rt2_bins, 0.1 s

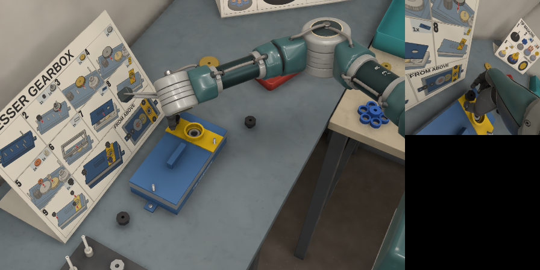R 624 -169 79, 1 1 -100, 49 -87 0, 22, tips 15 21 125, 15 72 125, 6 43 74, -10 40 66, -21 40 59. Base. Camera 171 486 1043, 30 -53 -79, -87 -50 0

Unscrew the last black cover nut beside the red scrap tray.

0 128 128 128 128 127 120 197 128 128 128 128 128 128 128 128 128 128 128 128 128 128 128 128 128 128
